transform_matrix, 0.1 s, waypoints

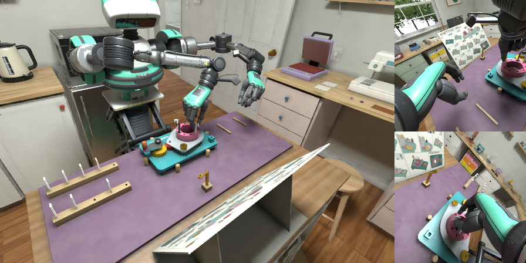R 504 23 146, 2 -6 -100, 21 -97 6, 7, tips 15 32 124, 15 64 125, 6 44 70, -10 41 61, -22 40 55. L 519 253 177, 1 -47 -88, -88 41 -23, 31, tips 15 -24 124, 23 -69 125, 6 -70 125, -10 -40 66, -22 -39 60. Base. Camera 1005 -380 558, -64 52 -57, 61 79 4
right matrix: 0.977 0.214 0.016 0.504 0.215 -0.975 -0.057 0.023 0.003 0.059 -0.998 0.146; gripper: 0.007; thumb: 0.015 0.032 0.124; index: 0.015 0.064 0.125; middle: 0.006 0.044 0.070; ring: -0.010 0.041 0.061; little: -0.022 0.040 0.055
left matrix: -0.471 -0.882 0.008 0.519 -0.780 0.412 -0.471 0.253 0.413 -0.228 -0.882 0.177; gripper: 0.031; thumb: 0.015 -0.024 0.124; index: 0.023 -0.069 0.125; middle: 0.006 -0.070 0.125; ring: -0.010 -0.040 0.066; little: -0.022 -0.039 0.060
base: 0.000 0.000 0.000

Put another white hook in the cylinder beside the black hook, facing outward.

right matrix: 0.977 0.214 0.016 0.504 0.215 -0.975 -0.057 0.021 0.003 0.059 -0.998 0.159; gripper: 0.004; thumb: 0.015 0.033 0.124; index: 0.015 0.060 0.125; middle: 0.006 0.044 0.072; ring: -0.010 0.041 0.063; little: -0.022 0.040 0.056
left matrix: -0.470 -0.882 0.008 0.519 -0.780 0.412 -0.471 0.253 0.413 -0.228 -0.882 0.177; index: 0.023 -0.070 0.125; ring: -0.010 -0.041 0.066; little: -0.021 -0.039 0.060
